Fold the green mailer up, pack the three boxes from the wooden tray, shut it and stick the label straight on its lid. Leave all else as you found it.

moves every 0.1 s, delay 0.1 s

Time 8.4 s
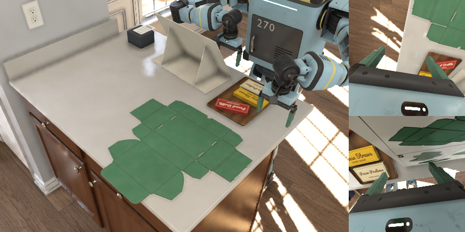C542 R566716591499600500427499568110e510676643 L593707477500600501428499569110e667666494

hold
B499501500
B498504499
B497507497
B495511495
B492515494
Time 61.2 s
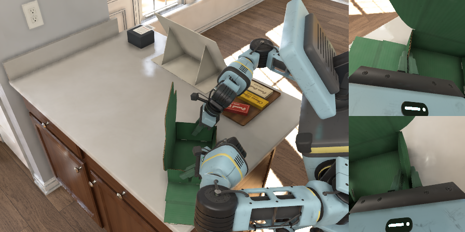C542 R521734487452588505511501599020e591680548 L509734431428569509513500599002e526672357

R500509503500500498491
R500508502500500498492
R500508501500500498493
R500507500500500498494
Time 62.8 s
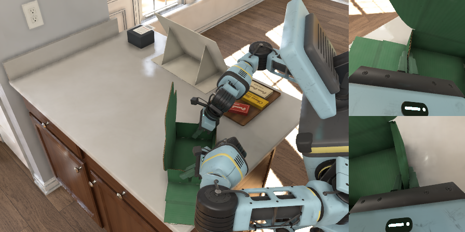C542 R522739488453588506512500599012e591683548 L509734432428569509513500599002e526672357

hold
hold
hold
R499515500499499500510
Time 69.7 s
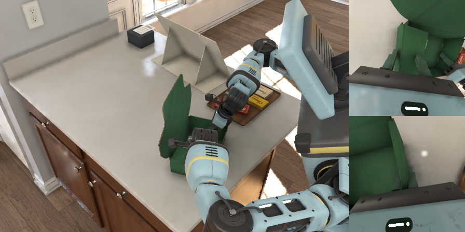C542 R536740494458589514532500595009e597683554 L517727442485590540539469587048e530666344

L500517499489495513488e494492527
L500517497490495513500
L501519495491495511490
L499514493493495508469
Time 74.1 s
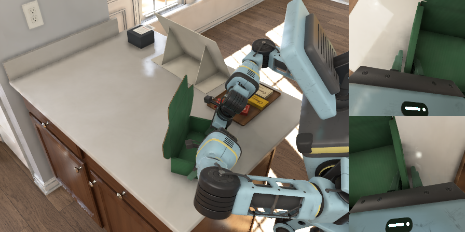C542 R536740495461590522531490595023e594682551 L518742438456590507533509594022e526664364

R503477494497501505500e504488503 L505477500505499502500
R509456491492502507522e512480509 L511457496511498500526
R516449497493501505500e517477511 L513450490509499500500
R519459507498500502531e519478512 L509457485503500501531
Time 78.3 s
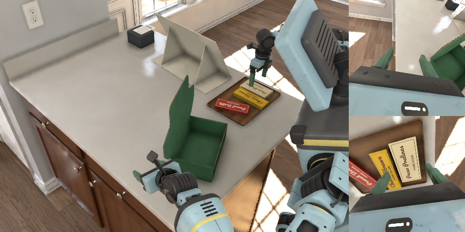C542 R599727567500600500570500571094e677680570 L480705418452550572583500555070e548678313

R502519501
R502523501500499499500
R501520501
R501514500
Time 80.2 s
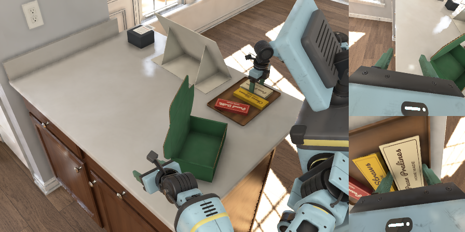C542 R600741567500600500570500572075e677683570 L480705418452550572583499555070e548678313

R497447493
R494453484
R488472469500497500500e484489503
R484488455500491500500
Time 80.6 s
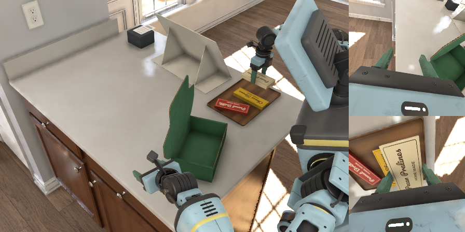C542 R599721564500600500570500572075e675679570 L480705418452550572583500555070e548678313

R482496449500479500500
R482497448499467500500
R482499448499462500500
R483498448499461500500
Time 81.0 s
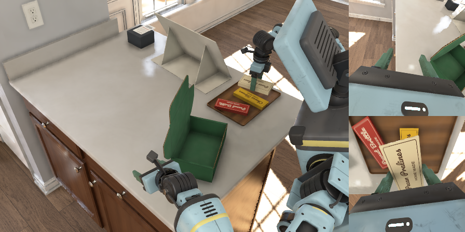C542 R591718542500600501545499590075e662676571 L480705418452550572583500555070e548678313

R482498448499460500500e457494495
R482498448499461500500e453494491
R481498448499461501500e451494487
R478499450499461500500
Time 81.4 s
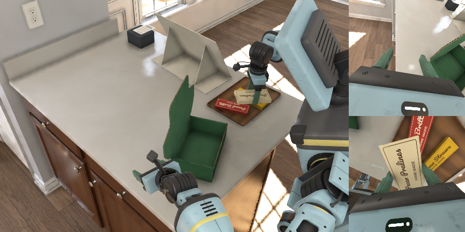C542 R584717520500600501486500599075e642674569 L480705418452550572583500555070e548677313

R470498455500461500500
R464500461500461500500
R459500465499461501500
R457500466499463501500e457500470
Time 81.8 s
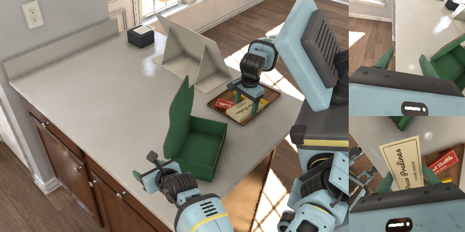C542 R571717500501600501432500574075e619674559 L480705418452550572583500555070e548678313

R457500466500469501500e459497466
R457499467500478501500
R457500467500488501500
R458501467
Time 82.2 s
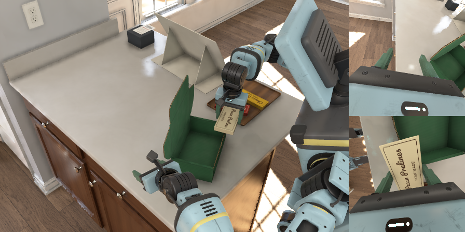C542 R553717485501600500406500535075e601673544 L480705418452550572583500555070e548677313

R457500467
R458503469
R467518476e481506465
R477535485e488515477
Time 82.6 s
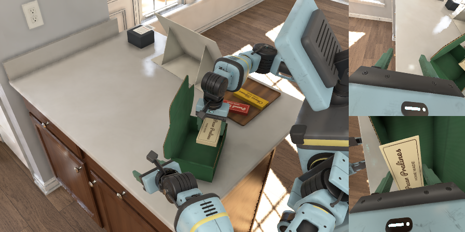C542 R534718470501600500405501531075e587674525 L480705418452550572583500555070e548677313

R487547494e494523490
R495550500e499526499
R499538503e500520501
R500522502500501500513
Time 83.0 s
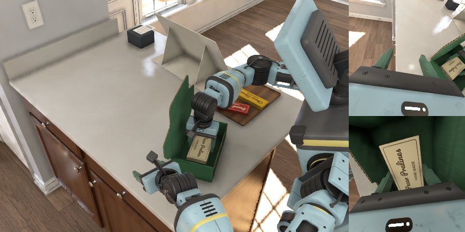C542 R528736465500600500405500531075e584683519 L480706418452551572583499555070e548678313

R500510501
R500503500500500500500
hold
R500499501
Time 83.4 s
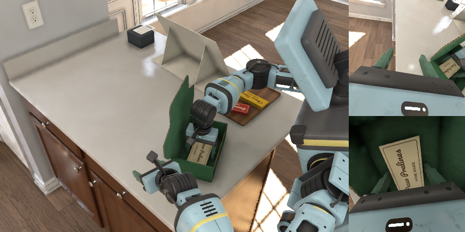C542 R527742465500600500405500532088e584686519 L480705418452550572583499555070e548678313

R500494501
R500486500500500500491
R501470500
R502457501
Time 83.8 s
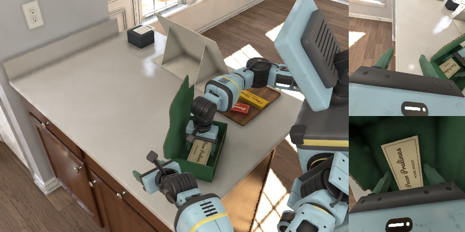C542 R528737466500600500405500532079e584684519 L480705418452550572583499555070e548678313

R506453506e504474507
R512458514500501500500e509476516
R521474527500505500500e516485530
R528490537500511499500
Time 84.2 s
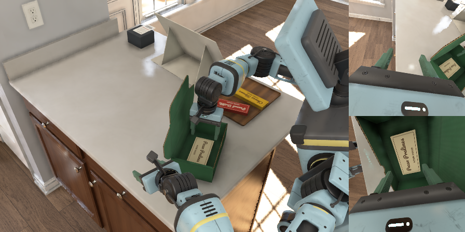C542 R532719470499600500406499533079e586674523 L480705418452550572583499555070e548677313

R530498541500523499500
R530499542500533500500
R531500541500537500500e533498539
R531500541500538499500
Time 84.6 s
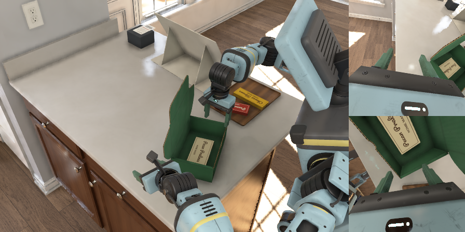C542 R545717488499600500425499566079e597674541 L480705418452550572583499555070e548677313

R528502543500538499500
R525504545500538499500
R521506546500538499500
R518508548500538499500e538502524
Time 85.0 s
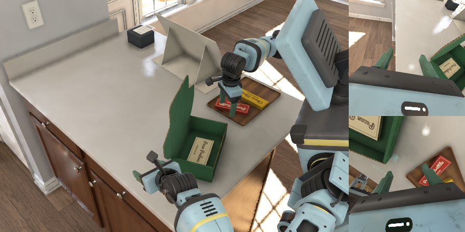C542 R557718507500600500473500596079e613674555 L480705418452550572583499555070e548677313

R517509549500538499500e538501521
R516509547500536500500
R515516541501526500500
R512523533501515500500
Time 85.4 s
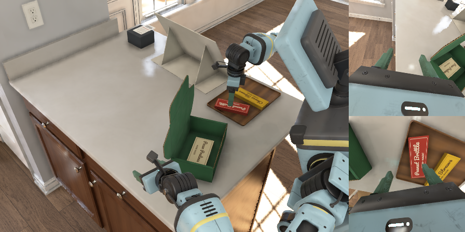C542 R564722528500600500528500596079e630675565 L480705418452550572583499555070e548678313

R506517519500506500500
hold
R500500500
hold
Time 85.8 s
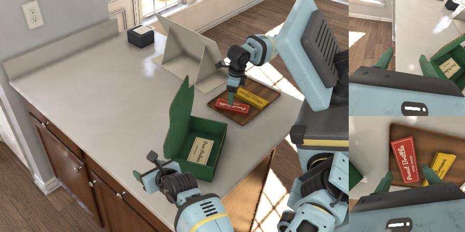C542 R566728534500600500536500593079e636679567 L480705418452550572583499555070e548678313

R501503500500500500491
R502519502
R503534503
R503533501
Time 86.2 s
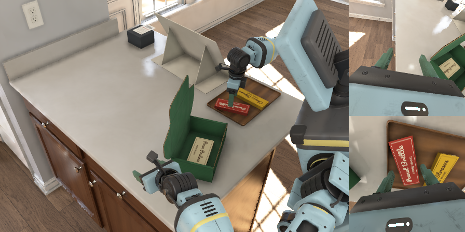C542 R567734535500600500536500593070e637680568 L480705418452550572583499555070e548678313

R501522500500500500483e500506500
R500511499
R499505498
hold
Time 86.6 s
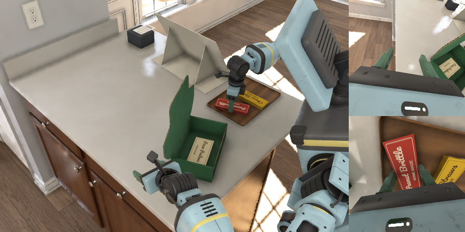C542 R567741535500600500536500593060e638684568 L480705418452550572583500555070e548678313

R499501498
R499483498500500500490
R499461498
R497448496
R496452489500497499500e489476495
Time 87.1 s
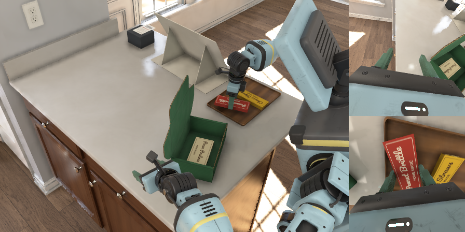C542 R567733535500600500536500593060e637681568 L480705418452550572583499555070e548678313

R490468473500482499500
R485484459500465500500
R482494452500457500500
R480495452500456500500
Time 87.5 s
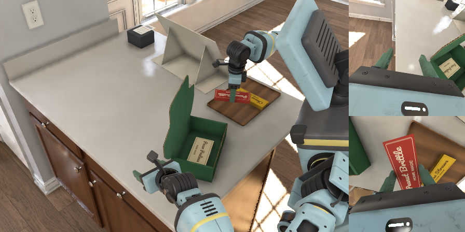C542 R563718523500600500509500600060e628674564 L480705418452550572583500555070e548677313

R477497453499456500500
R474499455499456501500e461498473
R472500456499456501500e462498470
R472500456500457501500e463499467
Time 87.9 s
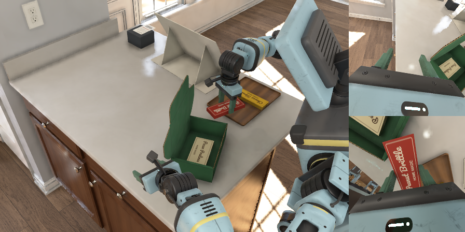C542 R553717503500600500445500583060e611674554 L480705418452550572583500555070e548677313

R472500456500460501500e465499464
R472499457500466501500
R472500457500480500500
R472503457500493500500
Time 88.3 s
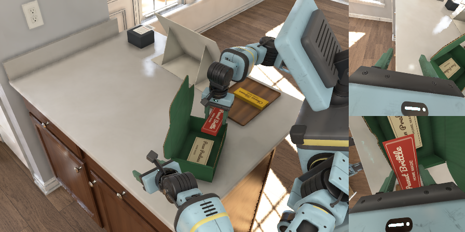C542 R541717484500600500407500538060e595673538 L480705418452550572583500555070e548677313

R475510462
R479522469
R487537483e491516483
R494545496
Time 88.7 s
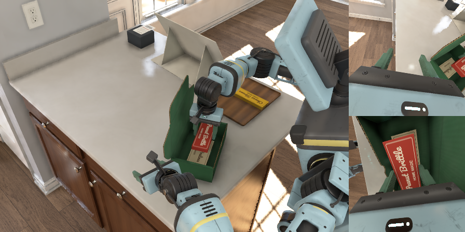C542 R530722467501600500405501531060e585676521 L480705418452550572583499555070e548677313

R498536502
R500521502500500501513
R501509501
R500503500
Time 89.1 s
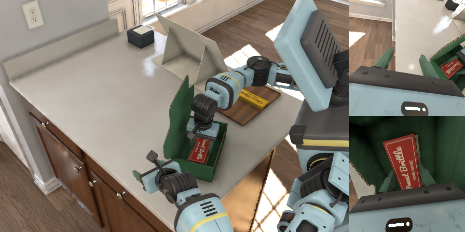C542 R528737466500600500405500532066e584683520 L480705418452550572583500555070e548678313

hold
R500499500
R500494501
R500486500
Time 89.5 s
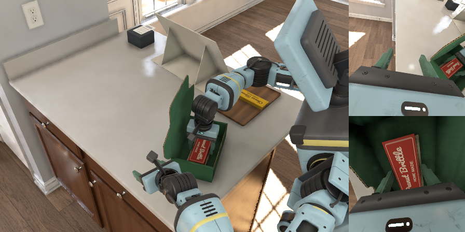C542 R528737466500600500405500532073e584684520 L480705418452550572583499555070e548678313

R501470500
R505457501
R517460510e509478517
R529472519e516484530
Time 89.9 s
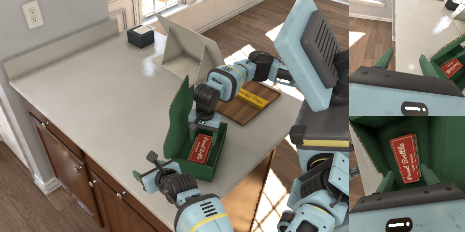C542 R530723466499600500405499532073e584678520 L480705418452550572583499555070e548678313

R537485526e522492538
R541495529499502499500e526498541
R544500530499512499500e529500541
R544500530500523499500
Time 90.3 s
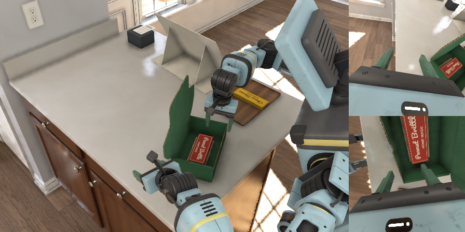C542 R546717478499600500406499535073e594673536 L480705418452550572583499555070e548677313

R544499530500532499500
R543499531500537499500
R541501534500539499500
R537502537500539499500e545497531
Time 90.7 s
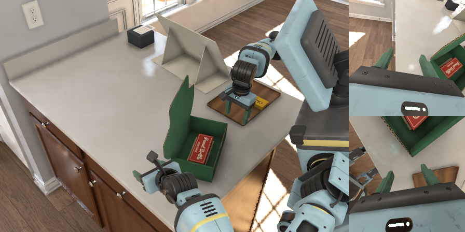C542 R565717491499600500434499575073e608673552 L480705418452550572583499555070e548678313

R530504542500539499500
R522505547500539499500
R519506549500539499500
R517505549500539499500
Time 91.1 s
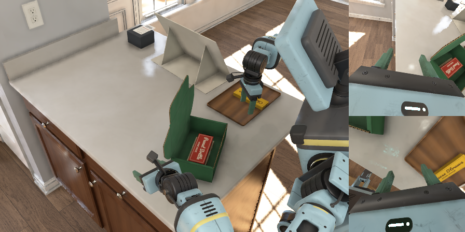C542 R577719510499600500487500599073e629674564 L480705418452550572583499555070e548678313

R517506550500539499500
R517506550500538499500e545504510
R518506550501538500500e542503506
R517506548501536500500e540504504
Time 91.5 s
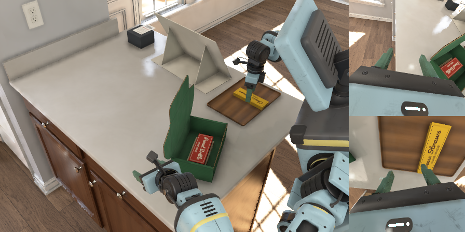C542 R585721532500600499545500589073e649676570 L480705418452550572583499555070e548678313

R515514543500524500500e532506501
R512521535500511500500e524508500
R507515520
R502505506501500500500
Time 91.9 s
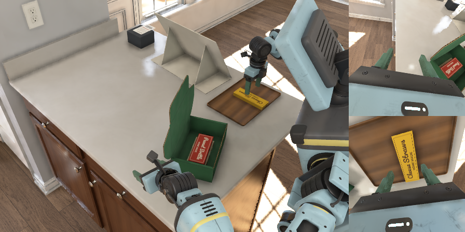C542 R591728549500600499570501571073e664679571 L480706418452550572583499555070e548677313

hold
hold
hold
hold
R500519500500500500497
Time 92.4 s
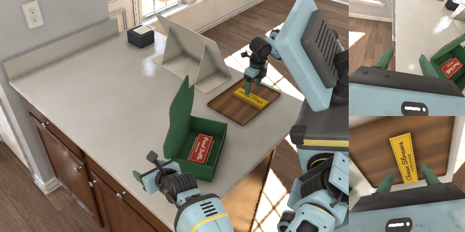C542 R591728550500600500570500572073e665679571 L480705418452550572583500555070e548678313

R500536500
R500534500
R500522500500500500478
R500511500
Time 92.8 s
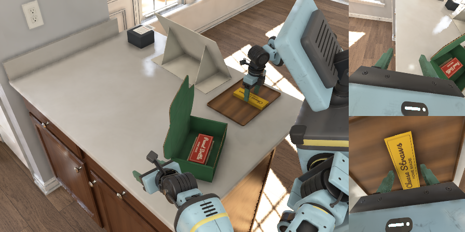C542 R590739550500600500570500571070e665683571 L480705418452550572583499555070e548678313

hold
hold
hold
hold
R500499500500500500490
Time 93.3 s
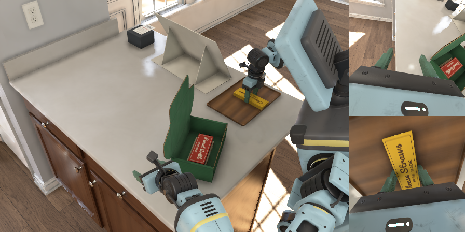C542 R590741550500600500570500571054e665684571 L480705418452550572583499555070e548678313

R500480500
R499458499
R498449495e496481500
R495454488500498500500
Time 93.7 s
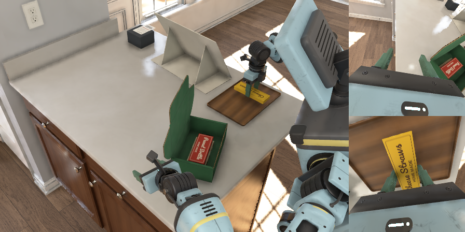C542 R590729549500600500570500571054e665681571 L480705418452550572583500555070e548678313

R490470472500489500500
R485487457500477499500
R483495451500465499500
R482497450499458500500e459494494
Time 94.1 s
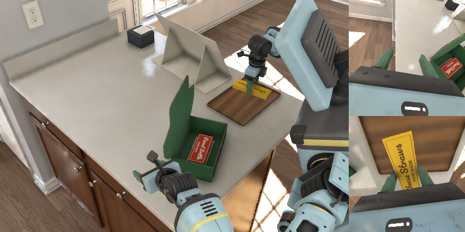C542 R586718535500600501550499586054e656676571 L480705418452550572583500555070e548678313

R483498450499454500500
R483498450499454500500
R479498452499454500500
R474498456499455501500e454496481
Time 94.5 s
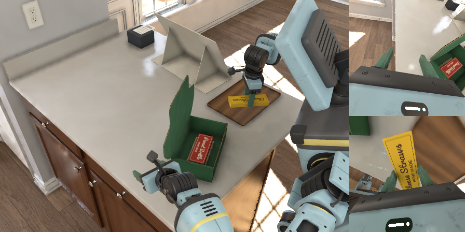C542 R578718514501600501483500599054e636674567 L480705418452550572583500555070e548677313

R468499460499455501500
R463499463500454501500
R461500465500454500500
R461500465500457500500
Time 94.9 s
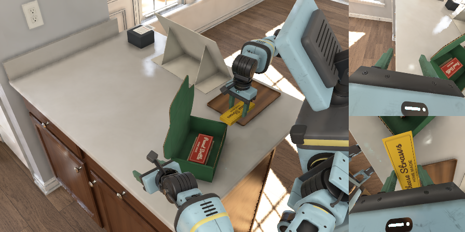C542 R563717496500600500424500564054e615673557 L480705418452550572583500555070e548677313

R461501465500471501500
R461500466500486501500
R461500466500495501500e469496462
R461501466e472495460
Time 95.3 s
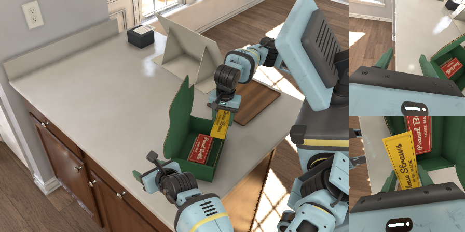C542 R546717481501600500405501532054e598674541 L480705418452550572583500555070e548677313

R461503467e474498458
R463509470e478503459
R475527481e486513473
R486540492e494521489
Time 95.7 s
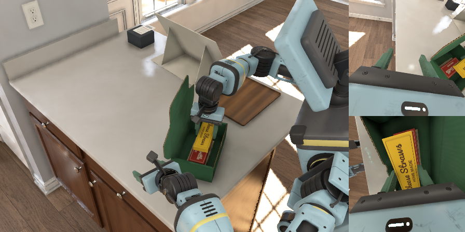C542 R530720466501600500405500531054e586674522 L480705418452550572583500555070e548678313

R495536499e498519498
R499522502500501500514
R500509501
hold
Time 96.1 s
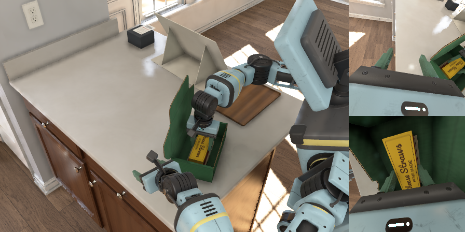C542 R528733466500600500405500532063e584681519 L480705418452550572583500555070e548678313

hold
R500499501
R500494501
R500486500
R502471501500500500503
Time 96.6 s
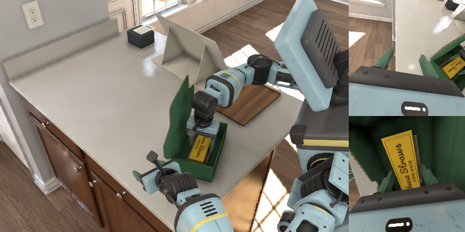C542 R528732466500600500405500532068e584681519 L480705418452550572583499555070e548678313

R505458504499500501500
R513461516498501502500
R521472529497503503500e520486537
R523482538493508507500
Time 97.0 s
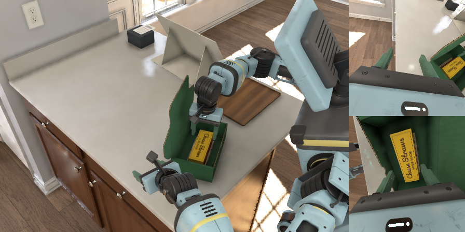C542 R531718469499600499405499532071e586674524 L480705418452550572583499555070e548678313

R521489541488513511500
R518493544486515513500
R516493545486515513500
R515493546486515513500e557515545
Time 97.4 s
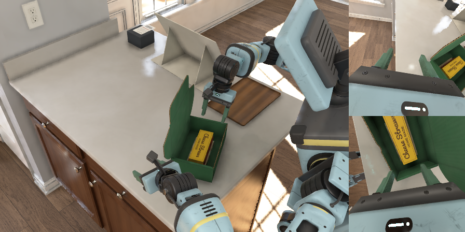C542 R540711486482597486413491548071e604676548 L480705418452550572583499555070e548678313

R513493546486515513500e560514538
R507493548485515514500e561516531
R500493548485515514500
R490494548485516514500
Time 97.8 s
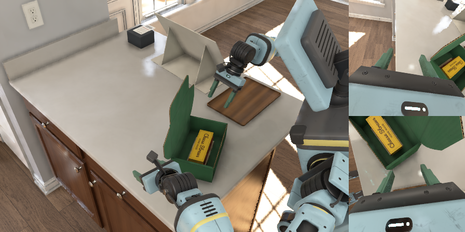C542 R545708507457586472429487569071e630683565 L480705418452550572583500555070e548678313

R480494546485517515500
R466496537485517516500
R455497526485517516500
R450498515487514513500e481512494
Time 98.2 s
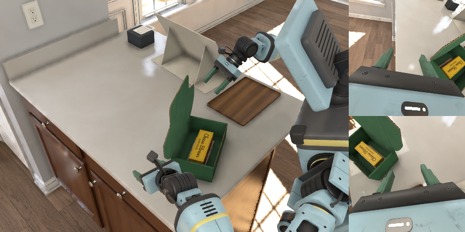C542 R536705526432566468452492587071e644690569 L480705418452550572583500555070e548678313

R451498508491510510500
R469498502495506506500
R489500499
hold
